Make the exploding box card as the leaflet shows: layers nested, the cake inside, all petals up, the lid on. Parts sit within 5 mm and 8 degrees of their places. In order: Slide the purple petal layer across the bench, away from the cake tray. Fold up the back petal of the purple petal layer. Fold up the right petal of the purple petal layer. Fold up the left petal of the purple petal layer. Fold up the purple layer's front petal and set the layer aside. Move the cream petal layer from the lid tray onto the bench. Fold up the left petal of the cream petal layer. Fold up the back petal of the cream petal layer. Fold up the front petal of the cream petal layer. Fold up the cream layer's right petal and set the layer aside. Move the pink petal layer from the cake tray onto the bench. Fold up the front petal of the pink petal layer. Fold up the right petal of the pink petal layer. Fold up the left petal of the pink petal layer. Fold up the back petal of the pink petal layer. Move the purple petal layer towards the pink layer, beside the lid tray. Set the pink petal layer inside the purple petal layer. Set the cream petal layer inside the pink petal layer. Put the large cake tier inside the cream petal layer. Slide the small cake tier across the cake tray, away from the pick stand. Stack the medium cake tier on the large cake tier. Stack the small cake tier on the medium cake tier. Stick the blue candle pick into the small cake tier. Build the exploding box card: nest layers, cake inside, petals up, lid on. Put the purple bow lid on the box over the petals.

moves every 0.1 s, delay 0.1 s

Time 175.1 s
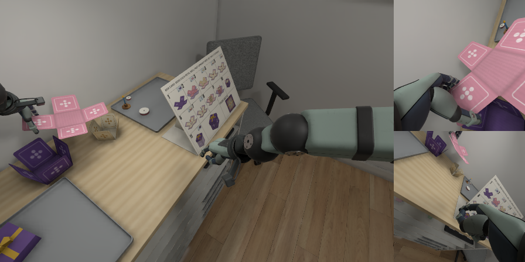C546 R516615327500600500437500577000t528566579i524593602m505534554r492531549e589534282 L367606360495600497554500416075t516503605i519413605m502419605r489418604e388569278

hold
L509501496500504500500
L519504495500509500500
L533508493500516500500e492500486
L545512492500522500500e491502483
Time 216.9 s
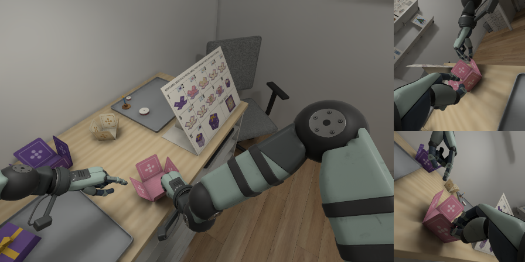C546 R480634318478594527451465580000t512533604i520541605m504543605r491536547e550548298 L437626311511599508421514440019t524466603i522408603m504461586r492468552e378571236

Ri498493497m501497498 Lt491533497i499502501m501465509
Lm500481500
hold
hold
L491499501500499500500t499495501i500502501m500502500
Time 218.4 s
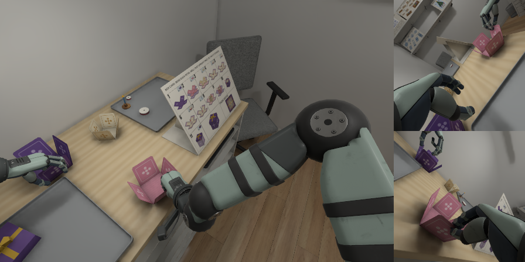C546 R480634318478594527451465580000t512533604i520541605m506544605r491536547e550548298 L387623324512598515441520422036t513485605i520437605m505437606r492466556e378569233

L443497514502490499500t500496499i500502499m500504499r500500499
L443497513502490499500t500499500i500501500m500501500r499500500
Rt503511497 L446497513502491499500t500498500m500501500
L457497510501493500500t500495499i500503500m500502499r500500499
L471498507501495500500t500499500i500501500m500499500r501500500
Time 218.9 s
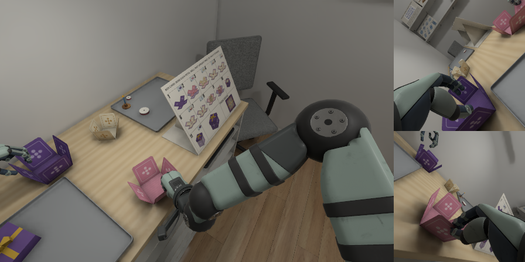C546 R480634318478594527451465580000t513533604i520541605m506544605r491536547e550548298 L361622330512597520453523415032t513483604i520438605m505439605r491466555e378571247

L487500502i500499500
L497500499500499500500i500498500r500500501
Li500499500
Lt500501500
Lt500498500i500501500m500502500
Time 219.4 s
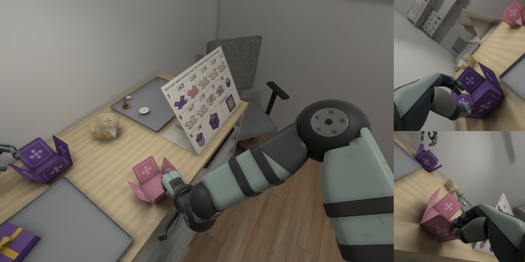C546 R480634317478594527451465580000t513533604i520541605m506544605r491536547e550548297 L355622331512597521456524413032t513482604i520438605m505438605r492466556e379574254

L501502498t500495500i500505500m500505500e500499498
L501505497e499498496
L501508496t500496500i500505500m500505500e499498493
L502510496t500496500i500505500m500505500e498499491
L503513496t500496500i500505500m500505500
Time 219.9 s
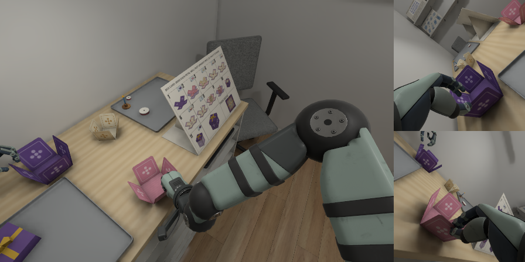C546 R480634317478594527451465580000t513533604i520541605m506544605r491536547e550548297 L355624331511597520456523413021t513477604i520444605m505444605r492466556e378573250

L503512499i500505500m500505500
L503510500t500496500i500505500m500505500
L503508500t500496500i500505500m500505500
L502504499t500496500i500505500m500505500
Lt500496500i500505500m500505500
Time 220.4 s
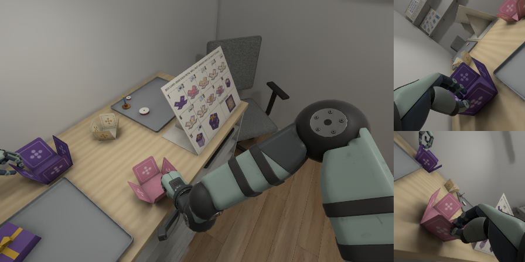C546 R480634317478594527451465580000t513533604i520541605m506544605r491536547e550548297 L355630331511597520456523413008t513472604i520451605m505451605r492466556e378573249

Lt500496500i500505500m500505500
Lt500496500i500505500m500505500
Lt500495500
Lt500499499i500502499m500501499
Lt500495498i499503498m500502498r500500499
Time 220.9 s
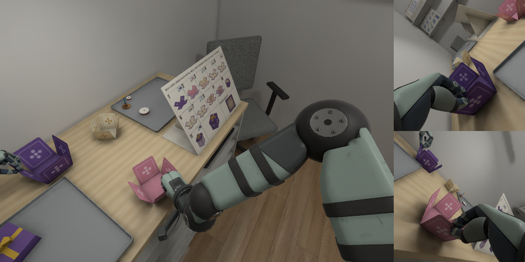C546 R480634317478594527451465580000t513533604i520541605m506544605r491536547e550548297 L355630331511597521456524413000t513468605i520457606m505457606r492466556e378573249

Lt501491496i498505498m500504497r500500497
Lt501488496m500505497
Lt501489496
L502499498i499505498r500500498
Lr500500498
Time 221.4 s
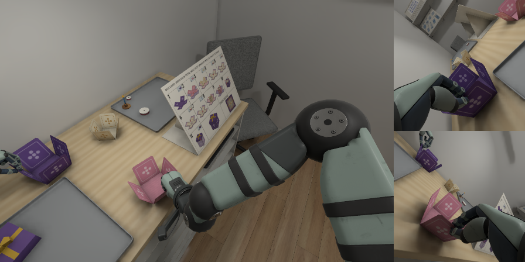C546 R480634317478594527451465580000t513533604i520541605m506544605r491536547e550548297 L355630331511597521456524413000t513466604i520457606m505457605r492466553e378573249

L502499498r500500498
L502500498
Lr500500498
hold
L502496498
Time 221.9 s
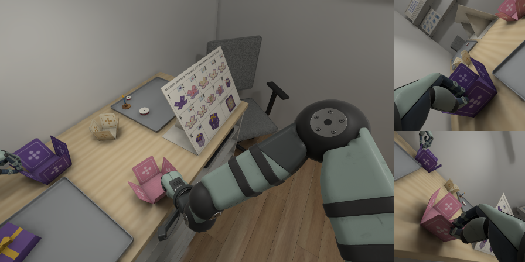C546 R480634317478594527451465580000t513533604i520541605m506544605r491536547e550548298 L355630331511597521456524413000t513466604i520457605m505457605r492466550e378573248

L502490499r500499498
L503479498
L505467498
Rt503512496i497494498m499495498 L510459496501500499500
L518456493502500498500r500499499
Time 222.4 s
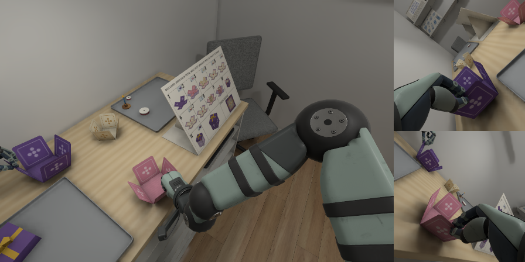C546 R480634317478594527451465580000t513533604i520541605m506544605r491536547e550548297 L356620330511597521456524413000t513466604i520457605m505457605r492465548e378571248

L527462490503500499500
L536479488505501498500
L544494486506501497500
L551505485506501495500
L557510484507501495500
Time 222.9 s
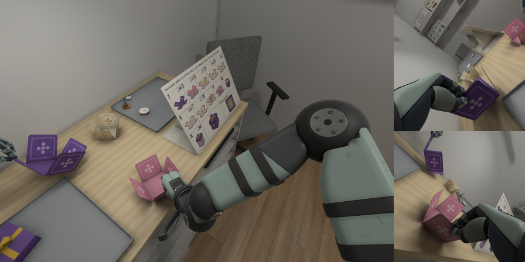C546 R480634318478594527451465580000t513533604i519542605m505543605r491536547e550548298 L373609326515595528457532416000t513466604i520457605m505457605r492464547e379571228

L559511484508502495500
L559511483508502495500
L558511483507502495500
L554510485506501495500
L542507488505501497500
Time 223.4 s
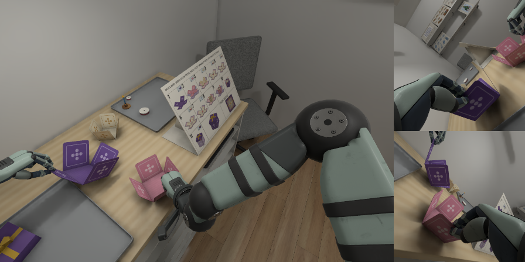C546 R480634318478594527451465580000t513533604i519542605m505543605r491536547e550548298 L403615319524589540458546422000t513466604i520457605m505457605r492464547e383579212

L527504492504501498500
L512502496
L504500498
hold
hold
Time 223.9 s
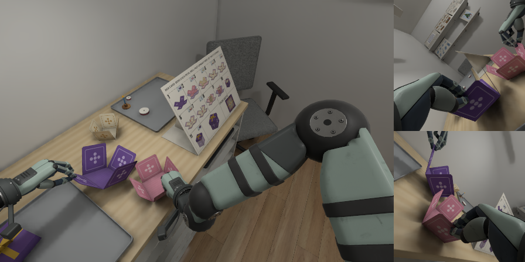C546 R480634318478594527451465580000t513533604i519542605m505543605r491536547e550548298 L413616317526586544459551424000t513466604i520457605m505457605r492464547e384580209

hold
Rt502511496m500496498
L500500499
hold
L500500499
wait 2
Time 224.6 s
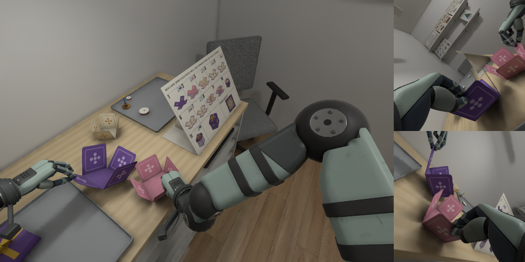C546 R480634318478594527451465580000t513533604i519541605m505543605r491536547e550548298 L412617317526586543459551424000t513466604i520457605m505457605r492464547e384580209

L500503499
L499509500500501500500
L497516501500502500500
L496521502500503500500
L496521503500503500500
L497518503499502501500
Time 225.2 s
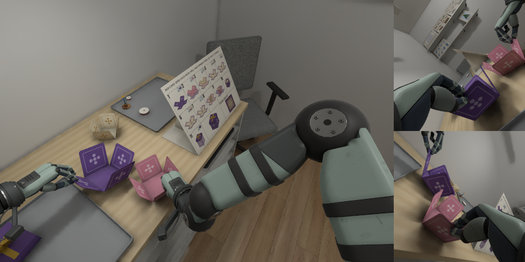C546 R480634318478594527451465580000t513533604i519541605m505543605r491536547e550548298 L410625318528586542456551426000t513466604i520457605m505457605r492464547e383581213

L500514503497501502500
L503510503495500503500
L503506502496500503500
Rt501511496i499494498 L503504501497500502500
hold
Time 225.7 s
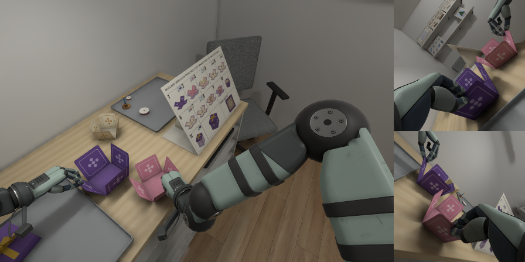C546 R480634318478594527451465580000t513533604i519541605m505543605r491536547e550548298 L411631320525590537454545423000t513466604i520457605m505457605r492464547e381580217

hold
hold
hold
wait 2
L501498499
hold
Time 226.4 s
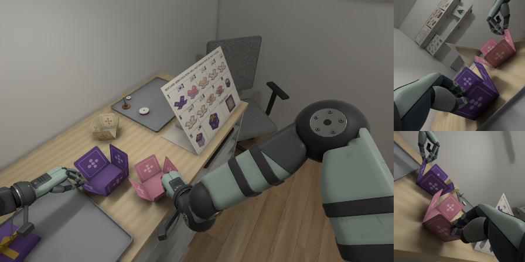C546 R480634318478594527451465580000t512533604i520541605m505543605r491536547e550548298 L411631320525590536454544423000t513466604i520457605m505457605r492464547e381580217

hold
hold
R504494500 Lt501495498i499502499m500502499
R508488502 L501499499t499500500i500501500m500501500
R513479504500501500500 Lt500501500i500499500m500499500
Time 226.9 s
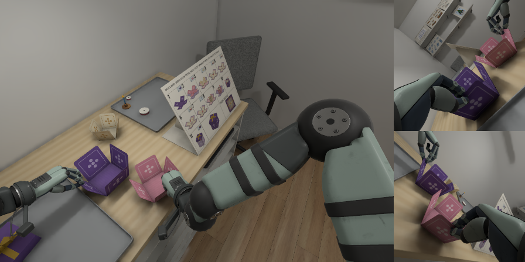C546 R481632318478594527451465580000t512533604i520541605m505543605r491536547e552546297 L411631320525590536454544423000t513467604i520457606m506457605r492464547e381580217

R515471504500502500500
R512459505499504500500 Lt500501500i500499500m500499500
R506448504499506499500 Li500498500m500498500
R499444507499508499500e501466477 Lt500505500i500495500m500495500
R492445513499508499500 L500498498t500509500i500490500m500490500r500501504
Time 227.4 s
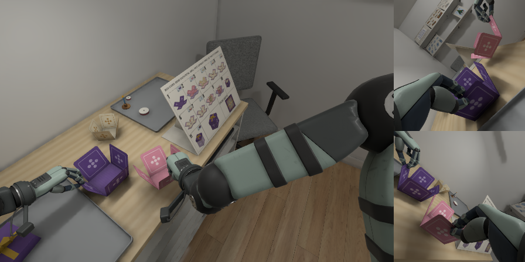C546 R485610322481594528457467584000t512533604i520541605m505543605r491536547e557530288 L411631320525590536454544423003t513469604i520454606m506454605r492464547e381580217

R483453526 L500493498t500512500i500488500m500488500r500502505
R477463535499502500500 L500487497t500509500i500490500m500490500r500502506
R479475533500501500500 L499479498499501501500t500504500r500501505
R485483523 L499471502499502502500
R493491510 L501470515496506505500
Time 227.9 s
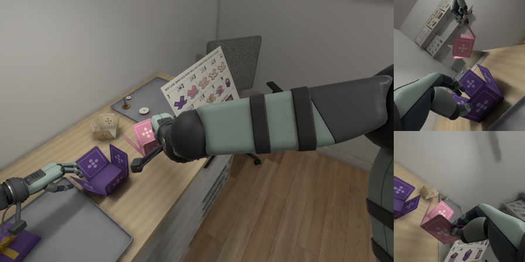C546 R476593336484595527461468587000t512533604i520541605m505543605r491536547e554527285 L410623320524590535452542423026t513480604i520442606m506441605r492466554e382579216

R498496502 L503475530493511508500
L505484547489516512500
L506491556488519515500
L507495555488519514500
L508496549489518513500
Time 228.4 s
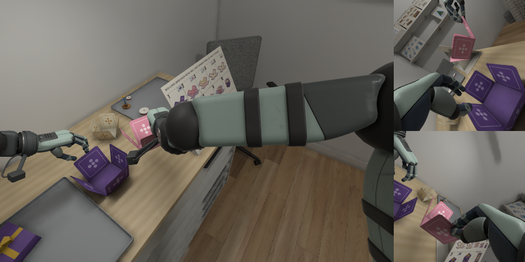C546 R475593337483595528461468586000t512533604i520541605m505543605r491536547e553527285 L411616342512599512426517434026t513480604i520442606m506441605r492466555e379574256

L507496538491515511500e534481579
L506496528493512509500
L502496518496506507500
L501498507
hold
